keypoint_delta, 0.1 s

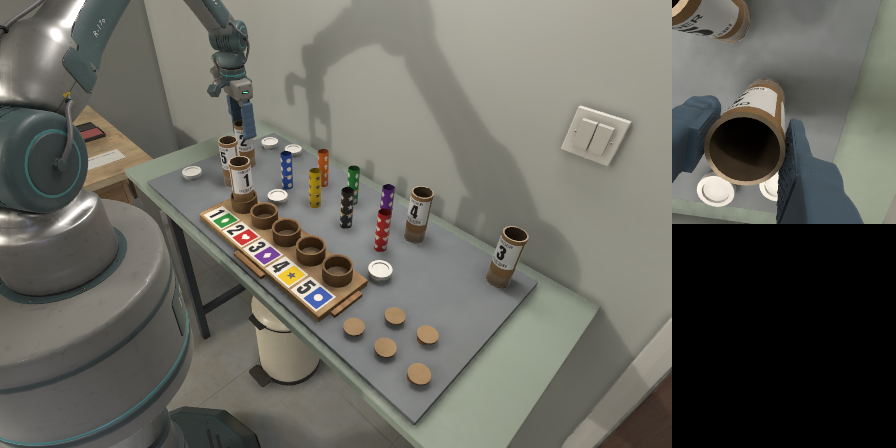R -256 550 1087, 0 100 -1, -62 0 79, 49. Base. Camera 667, 2 63 77, 100 -3 0

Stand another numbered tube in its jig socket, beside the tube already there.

R500492499497501505502500497 B500500500
